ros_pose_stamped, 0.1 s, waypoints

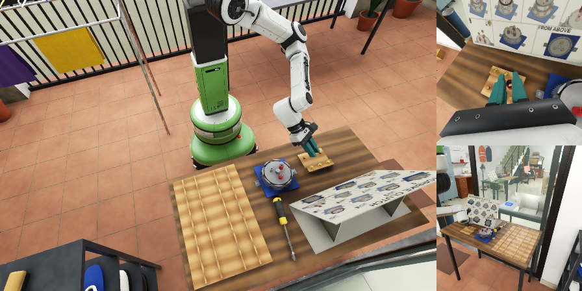R 707 238 95, 63 40 -67, 52 -85 -2, 16. Base. Camera 1072 -222 884, -55 10 -83, 28 96 -7
pose: {position: {x: 0.7067, y: 0.2383, z: 0.0951}, orientation: {x: -0.881, y: -0.245, z: -0.388, w: 0.117}}
gripper: {position: 0.0161}
base: {forward: 0.0000, left: 0.0000, turn_left: 0.000}

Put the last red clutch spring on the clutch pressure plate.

pose: {position: {x: 0.7157, y: 0.1627, z: 0.1051}, orientation: {x: -0.912, y: -0.186, z: -0.357, w: 0.080}}
gripper: {position: 0.0102}
base: {forward: 0.0000, left: -0.0002, turn_left: -0.001}
